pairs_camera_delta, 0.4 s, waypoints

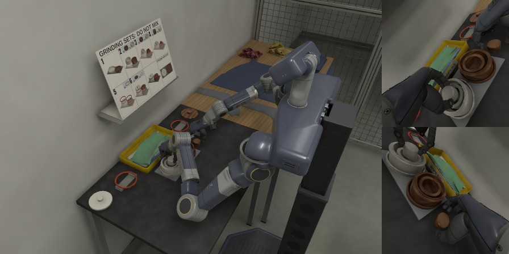R 29 73 1724, -1 78 63, -100 -6 6, 58, tips 15 10 124, 24 84 125, 6 83 125, -10 40 66, -22 39 59. L -95 151 1550, -1 78 63, 57 52 -64, 32, tips 16 -21 124, 24 -68 125, 7 -68 125, -10 -43 56, -22 -42 51. Base. Camera 1170, 1 -78 -63

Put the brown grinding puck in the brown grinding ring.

R: position x=+0 y=+0 z=+0 grip=-1 thumb thumb_x=+0 thumb_y=+0 thumb_z=+0 index index_x=+0 index_y=+0 index_z=+0 middle middle_x=+0 middle_y=+0 middle_z=+0 ring ring_x=+0 ring_y=+0 ring_z=+0 little little_x=+0 little_y=+0 little_z=+1 | L: position x=-1 y=+5 z=+4 rotation rx=+0.1 ry=+0.0 rz=+0.0 grip=-15 thumb thumb_x=+1 thumb_y=-33 thumb_z=-11 index index_x=-2 index_y=+17 index_z=-5 middle middle_x=-1 middle_y=+16 middle_z=-6 ring ring_x=+0 ring_y=+1 ring_z=-1 little little_x=+0 little_y=+0 little_z=+0 | base forward=+0 left=+0 turn_left=+0.0
